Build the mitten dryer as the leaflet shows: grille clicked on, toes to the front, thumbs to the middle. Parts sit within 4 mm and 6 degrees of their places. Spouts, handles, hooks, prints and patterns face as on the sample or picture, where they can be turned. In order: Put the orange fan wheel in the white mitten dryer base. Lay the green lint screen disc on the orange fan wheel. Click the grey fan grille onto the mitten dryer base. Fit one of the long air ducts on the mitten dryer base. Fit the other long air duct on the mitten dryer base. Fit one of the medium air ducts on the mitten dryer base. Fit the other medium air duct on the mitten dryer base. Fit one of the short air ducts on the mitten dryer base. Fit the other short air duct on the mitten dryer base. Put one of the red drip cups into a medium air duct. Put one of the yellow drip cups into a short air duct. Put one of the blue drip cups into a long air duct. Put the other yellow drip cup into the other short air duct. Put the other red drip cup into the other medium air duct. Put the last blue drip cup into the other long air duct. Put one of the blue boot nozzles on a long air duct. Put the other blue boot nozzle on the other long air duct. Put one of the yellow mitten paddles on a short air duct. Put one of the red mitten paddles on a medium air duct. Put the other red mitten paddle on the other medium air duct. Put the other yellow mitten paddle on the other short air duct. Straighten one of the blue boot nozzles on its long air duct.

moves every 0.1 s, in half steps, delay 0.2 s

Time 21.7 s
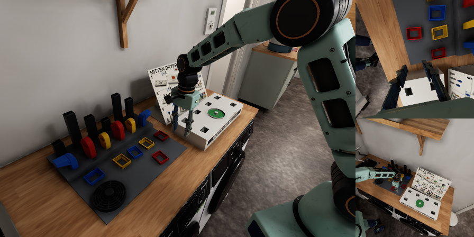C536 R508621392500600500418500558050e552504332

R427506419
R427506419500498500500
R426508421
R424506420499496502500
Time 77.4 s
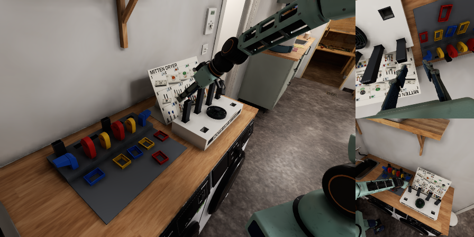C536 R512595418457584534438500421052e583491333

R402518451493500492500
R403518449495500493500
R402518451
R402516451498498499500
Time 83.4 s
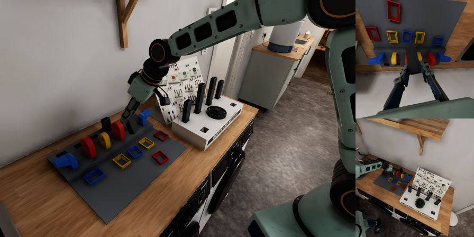C536 R473599386457589514469501405033e569496334

R607508538498498496500
R606508540
R604508543500502500500
R602508547502504501500
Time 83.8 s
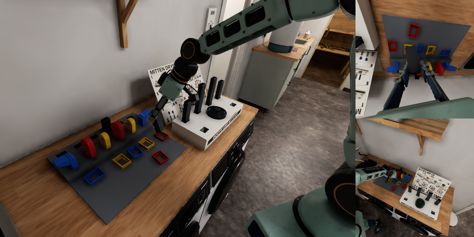C536 R493600392459590512471500404033e581492334

R600506550502506501500
R600504555499510502500
R598504558499512502500
R593504563501512503500
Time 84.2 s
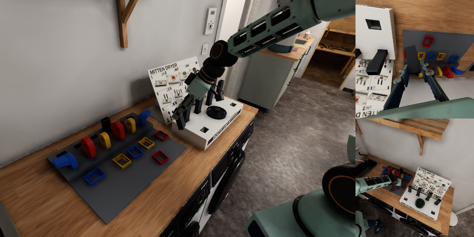C536 R516602402458590514468500405033e591490334

R590504565504512505500
R590504568505512507500
R587502570504512509500
R586500575506512510500
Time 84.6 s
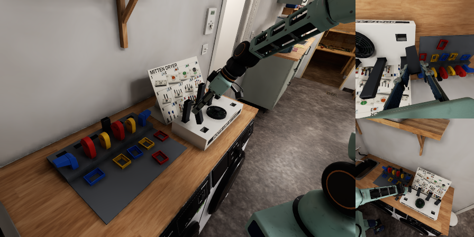C536 R536602416456588519460500408033e598491337

R584500575507512511500
R583500577507512511500e538518534
R579498580508510514500e542524535
R575498582510510515500
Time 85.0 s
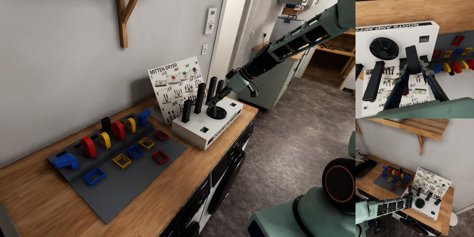C536 R555602431451583527452500412033e608494344

R577498583512510516500
R574496584512510516500
R573496586508510514500
R572496587507508511500
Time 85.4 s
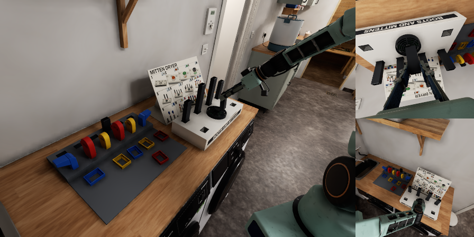C536 R572602449444575536446500416033e619502353

R570496586507508508500
R567500584506510506500
R559520573
R546540556503506502500
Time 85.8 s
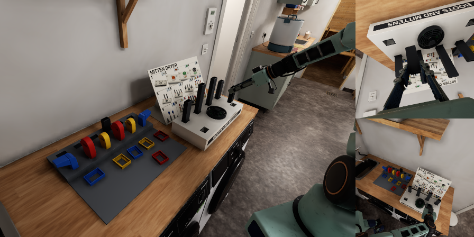C536 R587601468441569543441500419033e627513362

R524544534
R507536511
R498520499
hold
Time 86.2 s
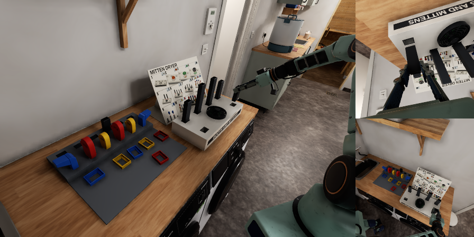C536 R596609478441567545439500421033e631522369

R500502500
hold
hold
R500508500
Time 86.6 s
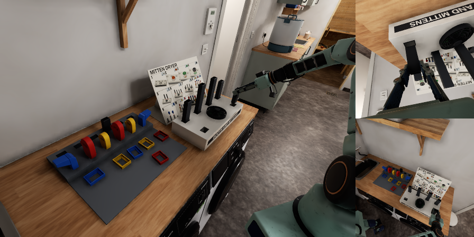C536 R596611478442567546438500421033e631522369

R500514500
R500518500
R501518498
R501518498
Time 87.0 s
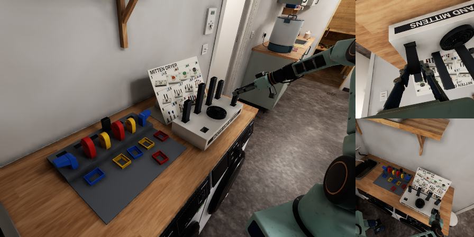C536 R596613478442567546438500421033e631523370

R500518500
R500520500
R500524500
R500522500
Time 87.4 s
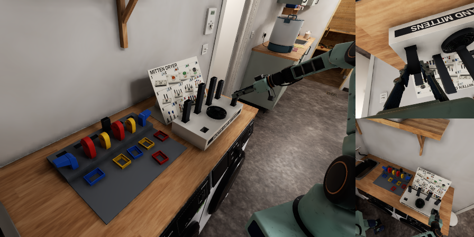C536 R596616478442567546439501421033e632525371

hold
hold
hold
R500520500
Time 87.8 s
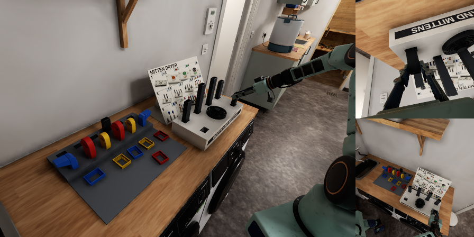C536 R596618478441567546438501421033e633526371

R500530500
R499536502
R499534502
R499526502
R500522500
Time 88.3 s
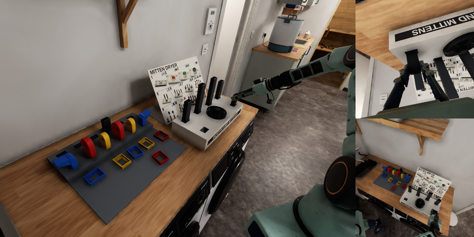C536 R596621478441566546439500421033e634528372

R500512500
R500504500499500497512
R500502500
hold
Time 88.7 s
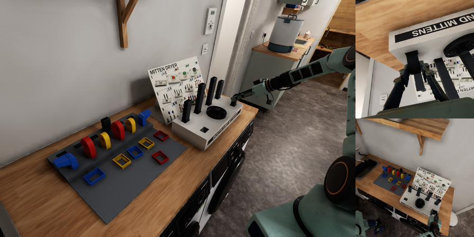C536 R596621478441567546439501421033e634527372

hold
hold
hold
R505486496
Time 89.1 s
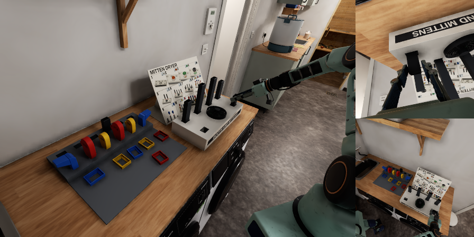C536 R596621478442567546439501421045e633527372

R511468493500500500507
R517450487
R517438482e490458473
R501426475
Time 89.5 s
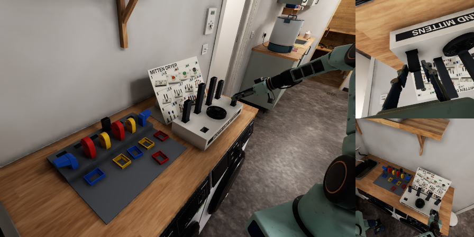C536 R597617477442567546438501421048e633523369

R474420469498498499500
R444426465497498498500
R420438466496500495500
R410448467496500495500
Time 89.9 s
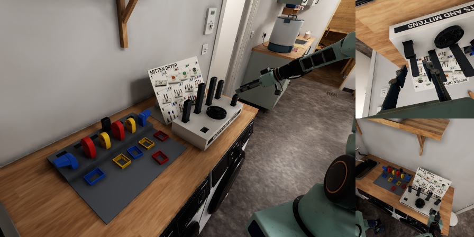C536 R595600471442568546439501421052e627511361

R409452466
R407456465497498498500
R407460465496500495500
R403466465496500495500
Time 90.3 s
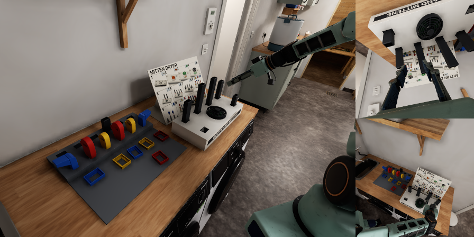C536 R576589464444570544439501421052e616501353

R402468462496498495500
R402474462
R400478461498500496500
R400484461496500495500
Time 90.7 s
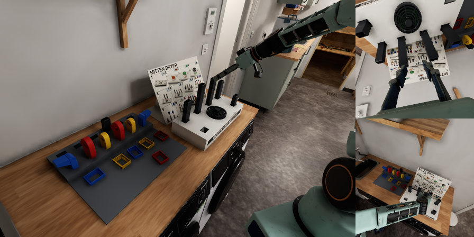C536 R555581456447574542439501421052e605496347

R397486462496500495500
R399492463498500496500
R399496463498498496500
R399500463496498495500
